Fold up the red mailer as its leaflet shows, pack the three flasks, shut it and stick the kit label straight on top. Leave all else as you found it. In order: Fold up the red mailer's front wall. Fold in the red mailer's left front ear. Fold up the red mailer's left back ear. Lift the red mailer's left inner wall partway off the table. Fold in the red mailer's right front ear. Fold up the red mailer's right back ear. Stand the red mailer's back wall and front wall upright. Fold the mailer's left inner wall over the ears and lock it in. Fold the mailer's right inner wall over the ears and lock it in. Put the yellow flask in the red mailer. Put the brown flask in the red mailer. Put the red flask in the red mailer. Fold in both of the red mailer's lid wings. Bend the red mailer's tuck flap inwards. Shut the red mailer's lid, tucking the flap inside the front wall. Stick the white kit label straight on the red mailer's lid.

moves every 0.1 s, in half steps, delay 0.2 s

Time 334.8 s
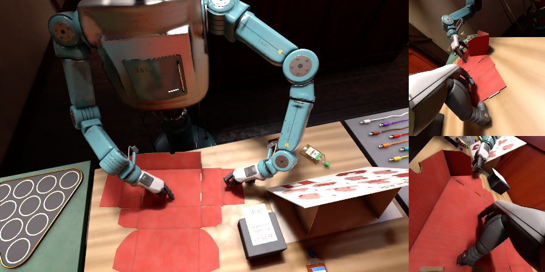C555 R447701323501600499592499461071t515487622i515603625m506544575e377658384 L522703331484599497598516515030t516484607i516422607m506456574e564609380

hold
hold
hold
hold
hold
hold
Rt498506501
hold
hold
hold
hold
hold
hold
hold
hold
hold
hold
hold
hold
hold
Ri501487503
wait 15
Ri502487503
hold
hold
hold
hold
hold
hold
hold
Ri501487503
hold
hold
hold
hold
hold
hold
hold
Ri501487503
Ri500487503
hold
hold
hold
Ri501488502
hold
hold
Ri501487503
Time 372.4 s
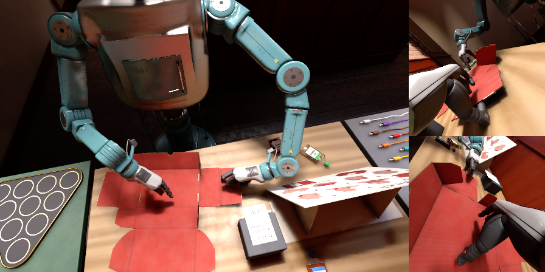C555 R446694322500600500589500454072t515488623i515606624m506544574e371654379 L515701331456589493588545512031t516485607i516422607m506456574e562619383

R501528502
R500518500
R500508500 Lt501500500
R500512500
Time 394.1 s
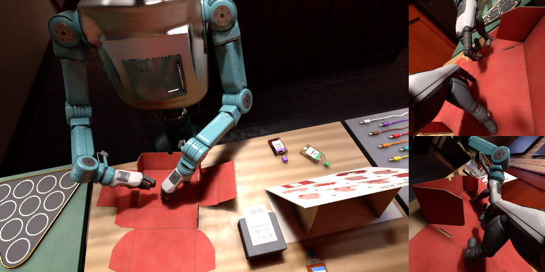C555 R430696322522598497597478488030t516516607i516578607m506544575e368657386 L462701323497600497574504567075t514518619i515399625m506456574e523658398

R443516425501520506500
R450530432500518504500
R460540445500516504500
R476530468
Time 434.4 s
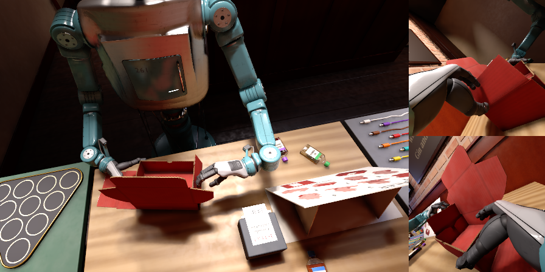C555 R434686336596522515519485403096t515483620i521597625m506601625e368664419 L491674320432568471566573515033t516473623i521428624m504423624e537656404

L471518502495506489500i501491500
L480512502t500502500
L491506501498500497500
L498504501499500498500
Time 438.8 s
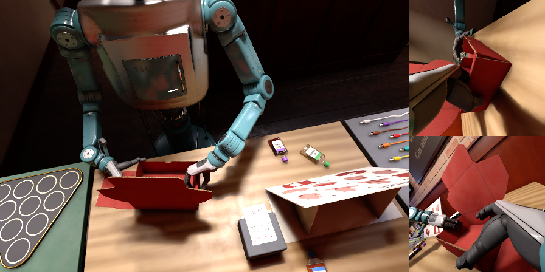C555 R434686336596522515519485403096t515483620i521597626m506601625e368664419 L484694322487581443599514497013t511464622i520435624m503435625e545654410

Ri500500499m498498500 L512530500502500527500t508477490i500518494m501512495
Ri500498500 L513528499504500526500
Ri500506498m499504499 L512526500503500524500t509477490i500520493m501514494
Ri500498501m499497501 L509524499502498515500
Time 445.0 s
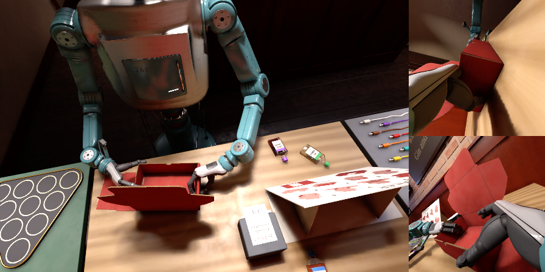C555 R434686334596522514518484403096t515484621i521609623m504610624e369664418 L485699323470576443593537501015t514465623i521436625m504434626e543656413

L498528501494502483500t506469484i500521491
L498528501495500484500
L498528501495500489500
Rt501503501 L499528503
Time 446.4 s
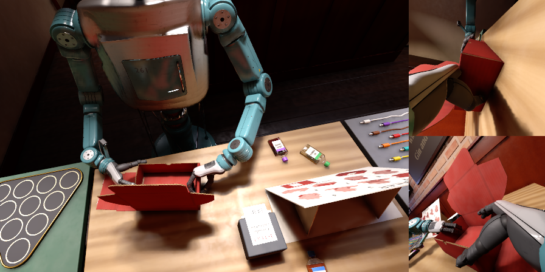C555 R434686334596522514517484403096t515485622i521609623m504610624e369664418 L485698323474577442595532500013t516464623i523437624m504435625e544656413

L504506502496500509500
Li498517493
Rm496499500
Rt499499500
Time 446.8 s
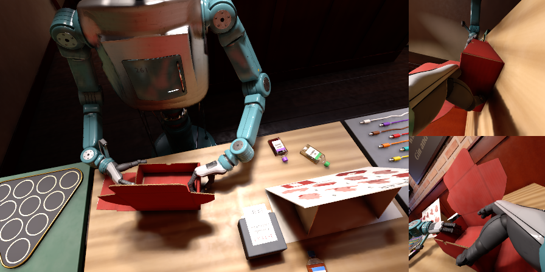C555 R434686334597522514517484403096t516487622i521609623m504609624e369664418 L485698323471576442593536501012t515464623i522438624m505436625e543656414

Rt499498500
hold
L502506503496502505500
L503510505495502508500
Rm496500500 L506514506496500509500
L506520506
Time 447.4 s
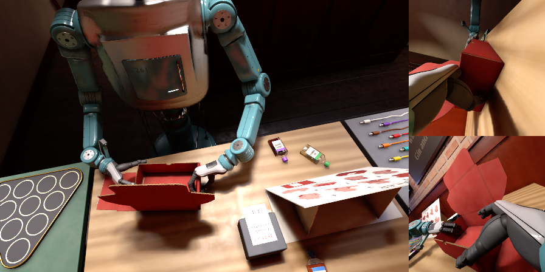C555 R434686334597522514517484403096t515484621i521609623m504609624e369664418 L485699323470576442593538502012t515464623i522438624m505436625e543656415

L503524505
L503526505495504499500i498518492
L503528505496506493500
Rt500501500m496499501 L501530506496506486500e503498498
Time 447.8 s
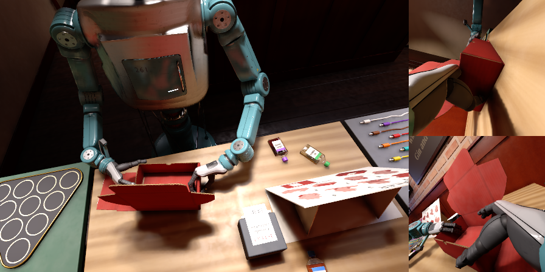C555 R434686334597522514517484403096t515484621i521609623m504610623e369664418 L485699323471576442592538503012t514464622i522438624m505435626e543657415

L500530504494504483500e506498499
L499530505494502483500
L499530505495500484500
L499530505494500487500
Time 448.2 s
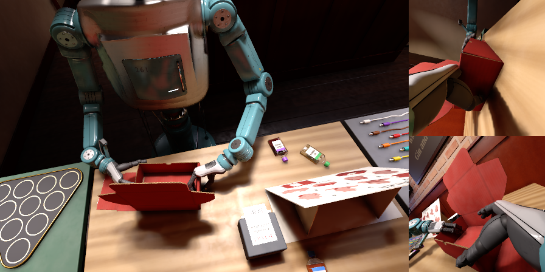C555 R434686334597522514517484403096t515485621i521609623m504609624e369664418 L485699323477579443596529501012t515463622i521437624m504435625e546655413

hold
hold
L499514505502500492500t504473487i499518493m500513495
Rm497499499 L498502504511502487500t503480491i499513495m500510496
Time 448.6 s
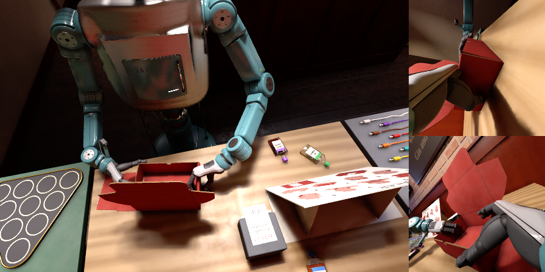C555 R434686334597522514517484403096t515485621i521609623m504609624e369664418 L485699323479580444597526501011t515463622i521437624m504436625e546654412

L495500499516504481500t502487495i500508498m500507498
Rt499501500m497500499 L495504496522504478500t501492497i500503499m501503499
L495506496525502476500t500495498i500499500m501500500
Rm497501500 L495506496523502477500t500497499i500498500
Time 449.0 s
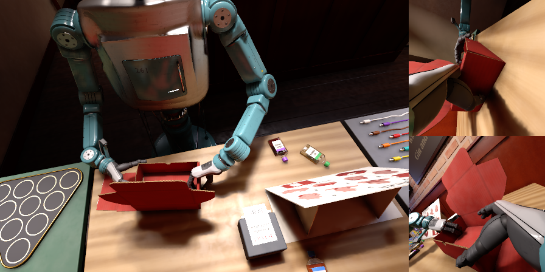C555 R434686334596522514518484403096t515485621i521609623m504608623e369664418 L485699323489589456599512500009t516463622i521439623m504439624e546652406

L496506498517500482500t500498500i500498501m500499501
Rm497501500 L496506498509500488500t501499500
L499504498t501498500
L499502498502500499500t501498500m500502499
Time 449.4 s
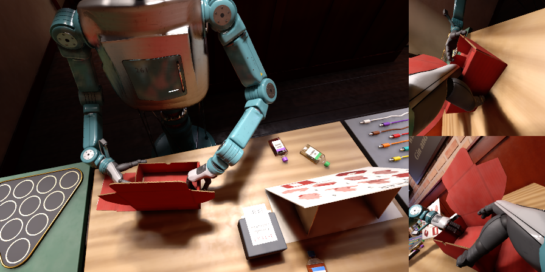C555 R434686334596522514517484403096t515485621i521609623m504609624e369664418 L485700323499594465600501500012t515464623i521437624m504437625e544650398

Lt500499500
Rt500499500
Lt501495499i500502500m500502500
Lt502483494i500510497m500506498
Lt504471486i499518493m500510496
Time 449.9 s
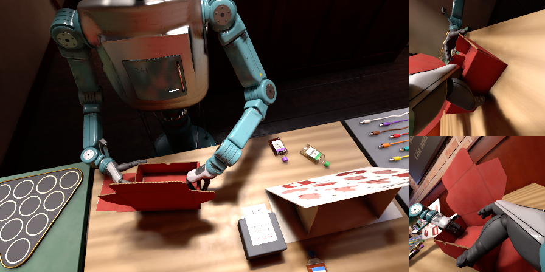C555 R434686334596522514517484403096t515484621i521609623m504610623e369664418 L485700323500594466600500500011t515464623i521437624m504438625e544650398

Lt505468483i499520492m500512495
Rt501501501m497499501 Lt504470484m500511495
L500500500500500512500i500518493
L504500500500500523500i500518492
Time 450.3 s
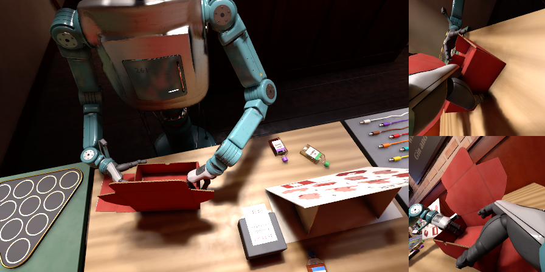C555 R434686334596522514517485403096t515483621i521609623m504611624e369664418 L485700323499594466600501500003t515460622i520442623m504441624e544650398

Rt501503501 L504500500500500528500
Rt502504501 L504498500499500526500t505474487i501516493m501510496
Rm498498500 L503498498499498517500t506473486i502517492m501511495
Rt501503500 Lt506472485i501518492m501512495
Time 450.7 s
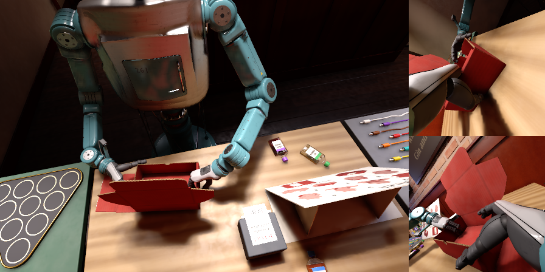C555 R434686334596522514517485403096t515484621i521609623m504610624e369664418 L486700323483592466598518500003t514459622i519441624m503440625e545651401

Rm498498500 Lt504478489i499514494m501511495
Lt503482492i499511495m501509496
Lt504479490i500514494m501510495
Rt500499500 Lt505475488i500517493m500512495
Rt499498500 L498498501498500501500t504480491i499513494m500510495
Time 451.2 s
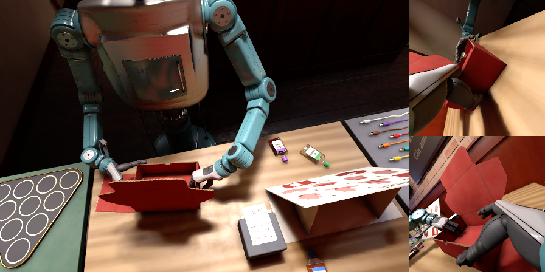C555 R434686334597522514517485403096t516487621i521609623m504609624e369664418 L486700323481592465598520501003t515459622i521441624m504440625e545651402

L498500504486496504500t504477489i499515494m500511495
Rt499499500 L498504508473490505500t505474486i498517492m501512494
L498506508464488506500t505472485i499518491m501513493
L497508507463490508500
L499516505475494508500i500518492
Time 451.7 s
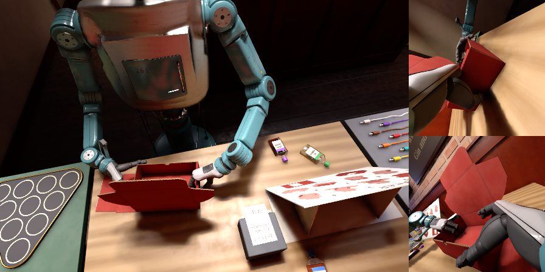C555 R434686334597522514517485403096t515484621i521609623m504609624e369664418 L485700323481586453597523503003t515459622i520442624m504440625e546654410

L499524505485498507500
Rt501500500m496500500 L498526504487502498500
L496524505487504489500t504470484m500512494
hold
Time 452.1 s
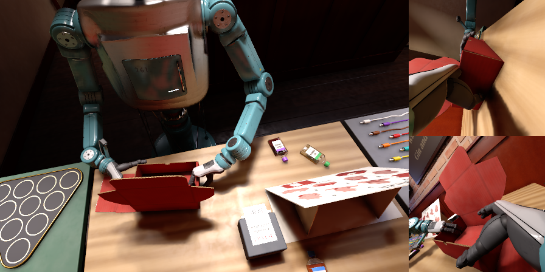C555 R434687334597522514517485403096t515484621i521609623m504609624e369664418 L485699323480581445596528506004t517460622i520443623m505440625e545655413

hold
hold
R486474504 L496520505t503473486i500515493m500511494
R467446508 L496518505t502475488i500513494m500510495
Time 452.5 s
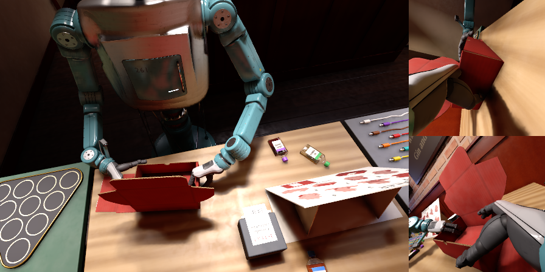C555 R434687334597522514517485403096t515484621i521609623m504609624e369664418 L485699323481582446597525505004t517460622i520442623m504440625e546655412

R449438505m501500500 Lt502477489i499512495
R439446500501498502500m502500500 Lt502479490i498511495m500509495
R440460494496490512500m503500500 Lt502479491m500509496
R446470488490484522500 Lt502480491i500510496
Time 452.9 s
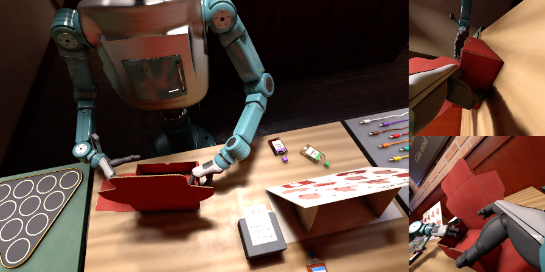C555 R424675335596523514518486403096t515484621i521609623m502609624e360661421 L485699323481581445597526505004t517460622i521442624m504440625e546655412

R450474486487480529500 Li500510496
R451476488486480532500
R452476490485480530500 Lt501481492
R452476490487480529500
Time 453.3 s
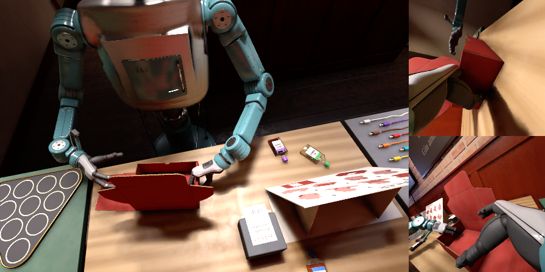C555 R413670334587543523533483407096t515484621i521609623m504609624e347654414 L485699323481581445597526504005t517460622i521442624m504439626e546655413

R452476490488480531500
R452476490488480531500 Li499509496m500509496
R452478490487478529500
R453482489487480529500
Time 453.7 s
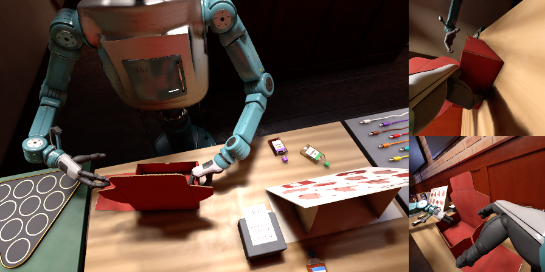C555 R403666332574561529548483414096t515484621i521609623m504609624e338646406 L485699323481581445597526504005t517461622i521442624m504439626e546655413

R459496490481482526500
R464510491473484521500 L500520504
R466518490469484519500
R466522490469484519500
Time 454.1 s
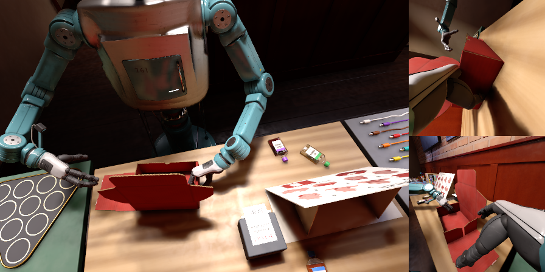C555 R392665330554579528564483425096t515484621i521609623m504609624e333640402 L485699323481581445597526504005t516460622i521442624m504439626e546655413

R467522492471486518500 L499520503487500498500
R467520492471486518500 L500520504488500503500
R466520490469486519500 L502520503488502507500
R467522492470484520500 L502522503487502510500
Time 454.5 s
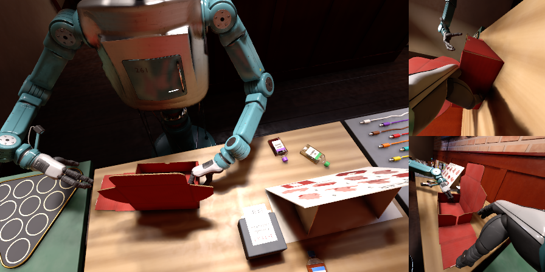C555 R384670328540591514575476438096t515484621i521609623m504609624e332639403 L485699323480581444596528505005t516460622i521442623m504439626e546655413

R467522492470484520500 L504522502488500512500
R465524493471486518500 L505520504488500514500
R461538493476488515500 L502520503487500513500
R461548493483492510500 L502520503486500508500
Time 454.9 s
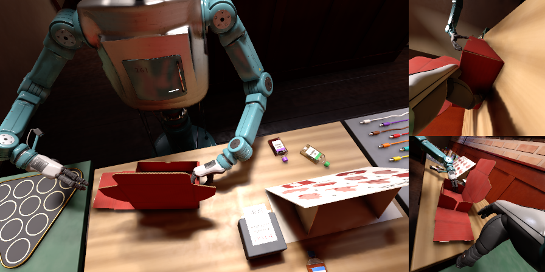C555 R377674326528596499583475451096t515484621i521609623m504609624e331639406 L485699323473579445593536505005t516460622i521442623m504439626e545656414

R475534497490496506500 L499518503486500504500
L499518503487500501500
hold
R501500497
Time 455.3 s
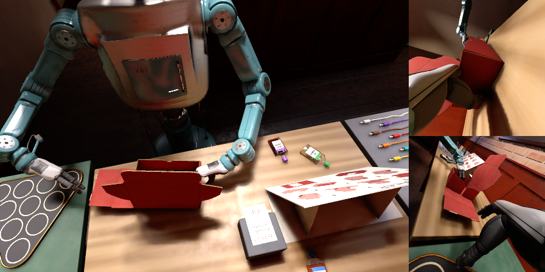C555 R370681325522597489587475458096t515484621i521609623m504609624e331640407 L486699323468576444591542505005t516460622i521442623m504439626e544656415

hold
hold
Rt500501500i500499500
Rt500502501i500498501
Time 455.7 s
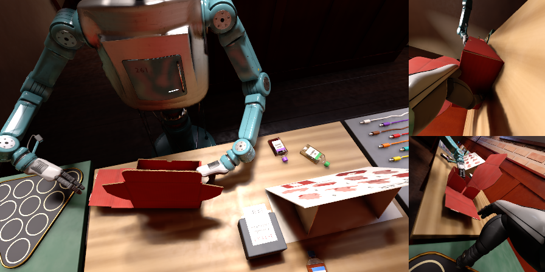C555 R370681325522597489587476458096t515485622i521608623m504609624e331640407 L486699323468576444591542505005t516460622i521442623m504439626e544656415

Rt500503501i500498501m500498501
Rt500503501i500498501
Rt500502501i500498501m500498501
hold
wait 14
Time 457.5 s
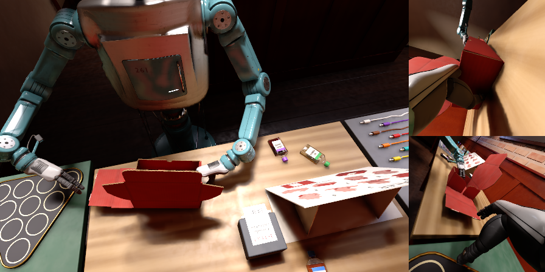C555 R370681325522597489587476458096t515488623i521606624m504607625e331640407 L486699324468576444591542505005t516460622i521442623m504439626e544656415

hold
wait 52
R502520503500500496500t500508502i500497501m500496501 L497520502489500502500
R503538510498500492500t500514501i500492501m500490500 L498520501489500505500
R509544506497502490500t500516501i500489501m500487500 L499520503488500507500
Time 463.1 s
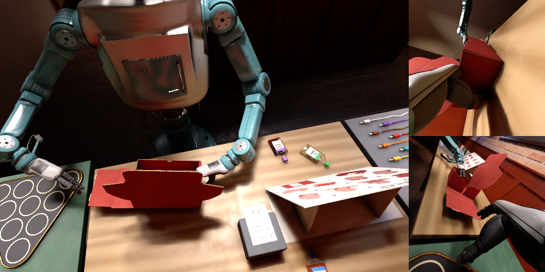C555 R371682325523597489587475458096t515489623i521606624m504606625e332641408 L486699324467576444590543505005t516460622i521442623m504439626e543657415

R516540500494502490500t500512500i500487500m500488500 L499518503488500507500
R528528497491500485500t500505500i500489500m500488500
R540514497490500480500t500505500i500495500m500495500
R547502497489500474500i500495500m500495500 L495518503488498496500
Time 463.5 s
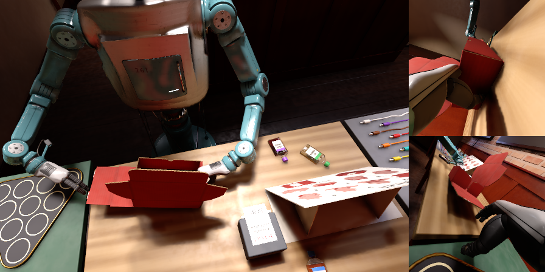C555 R374690325531594484584465459071t515505624i521590625m504591625e337646410 L486699324463574444588548505005t516460622i521442623m504439626e542657415

R552496494486500469500t500504500i500498500m499500500 L495518503487498494500
R556492492482500466500t500512500i500492500m500497500 L492518502488500488500e498502508
R559488493482500466500t501521498i500487499m500494499 L492518502489500486500e503500505
R559488493484500470500t500498500i501500500m500498500 L490518503490500483500
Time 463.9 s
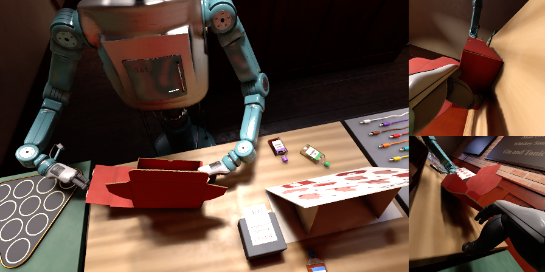C555 R386689324551582475574443463060t515511624i521585625m504587625e346653411 L486699324465575444589545505005t516460622i521442623m504440626e543656415

R559490493485498472500 L490518503489500481500
R558490491489496478500m501503501 L490518503489500481500
R557486489493494485500 L492518502489500481500
R555484490495492491500i500501500 L492518502487502482500
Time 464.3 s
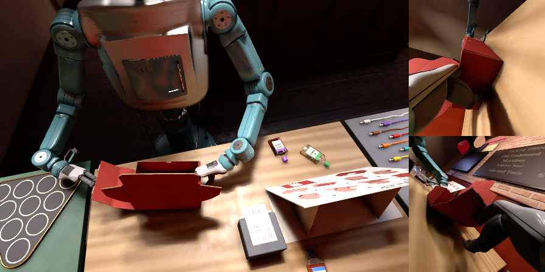C555 R399686322567567467560426471059t515511624i521584625m504584625e356659411 L486699323474579445594534505005t516460622i521442623m504440626e546654413

R552484489495490496500i499502500 L493518504486502485500
R549482492496490500500 L493520504487500489500
R541478491498492504500 L495520503489500493500
R525486494i500503500
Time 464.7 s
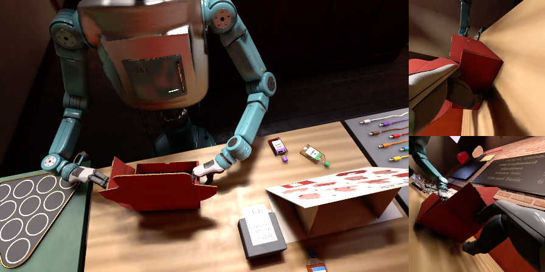C555 R410682321571563470559422478061t515509624i521584625m505585626e361661407 L485699323480581444596526504005t517460622i521442623m504440626e547654412

R508496498499498503500
R502500499
hold
Ri501502500
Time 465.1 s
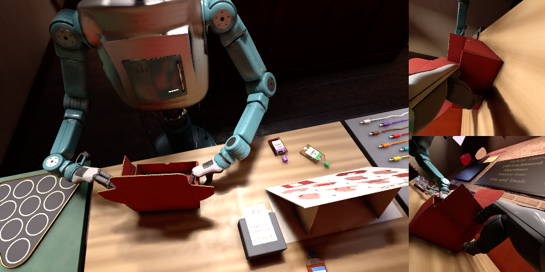C555 R413680320571564471561424480062t515509624i520585625m505585626e361660405 L485699323481581445597526504005t516460622i521442623m504440626e547654412

hold
R508488498499498503500t500501500i501500500m499500500
R524466493499496505500t500511500i500494500m500496500e487492489
R535460493498494508500t501525497i499484499m500491499
R541478494495494508500t503538491i499476496m500486497
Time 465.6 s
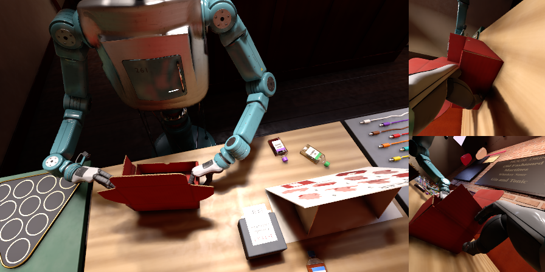C555 R414678320570565471562424481061t515509624i521584625m504585626e360660404 L485699323481581445597525504005t516460622i521442623m504440626e547654412

R540500497494494506500t500494500i500504500m500499500
R539512499494494506500i501514501m500504501
R536518502495494508500m500508502
R534520503496494512500i501512501m500503501
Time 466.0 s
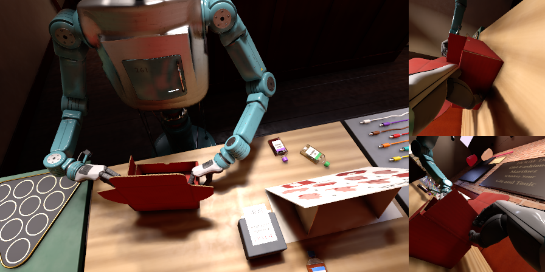C555 R423674319568568472567427486029t517530622i520570624m504577625e361660402 L485699323481581445597525504005t516460622i521442623m504440626e547654412

R529520501496494516500i501508500m500501500
R522514501497496518500
R515512502496496521500
R514512503497496523500i500501500
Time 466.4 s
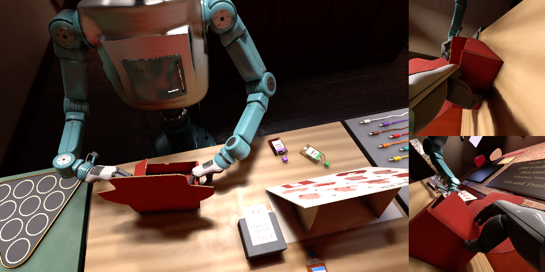C555 R429679320561574472575435492055t515513624i521585625m504581626e362660399 L485699323481581445597525504005t516460622i521442623m504440626e547654412

R511510503496498524500i500499501
R511510503497498525500i500498501
R511510503496496528500i501497500
R511510503496496528500t500505500i500498500m500498500
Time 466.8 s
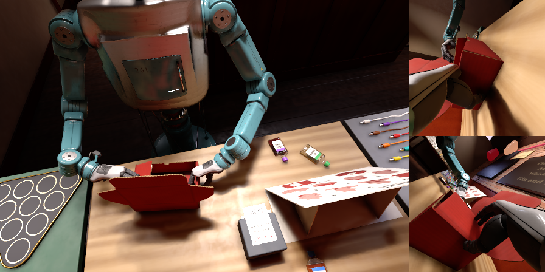C555 R431681320548583471586449495057t515512624i521586626m504581626e360658397 L485699323481581445597525505005t516460622i521442623m504440626e547654412

R509510504495496526500t501508500i500496500
R508510502494494525500
R508512502493494523500m500498500
R509512504494494520500
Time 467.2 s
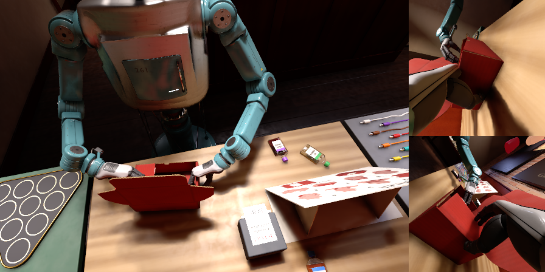C555 R432682321534589469593464499054t514513624i521584626m504580626e359656393 L485699323481581445597525505005t517460622i521442623m504440626e547654412

R508512502496496516500t501507499i500497499m500499499
hold
Rt502505500i500499500
Rt502503500i500501500m500501500
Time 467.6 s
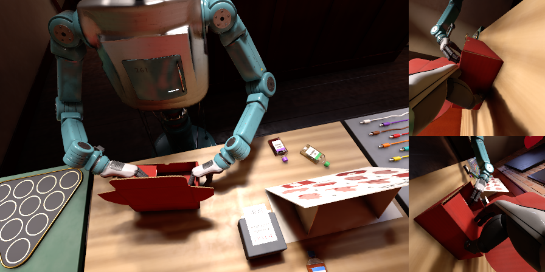C555 R432684321522592466598478503052t514514624i521583625m504578625e359656391 L485699323481582445597525505005t517461622i521442623m504440626e547654412

Rt502502500
hold
R504506500499498510500t502508500i500498500m500499500
R504510500497498525500t502514499i500494500m500497500
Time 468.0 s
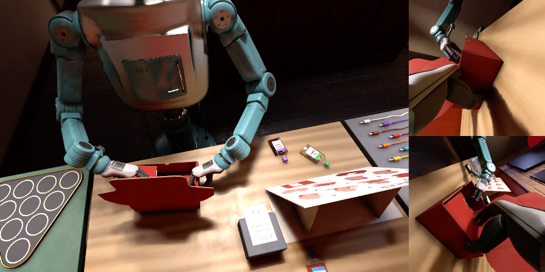C555 R432684321522592466598478503053t514513624i520583625m504579625e359656391 L485699323481582445597525505005t517461622i521442623m504440626e547654412

R503516501495500534500t502516498i500492500m500496500
R504522502494500536500t502517498i500490500m500495500
R505526501496500535500t502516497i500491499m500495499
R504528500499500533500t503516498i501491499m500495499
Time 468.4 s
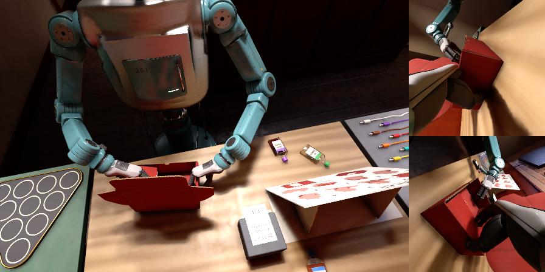C555 R431687321501593462600500504043t514519624i520578625m504575625e361655387 L485699323481582445597525505005t517461622i521442623m504440626e547654412

R503530501502500529500
R501528502500500523500t502515497i500494499m500497500
R501524502500498512500t502516497i500495499m500496500
R498522501498498501500
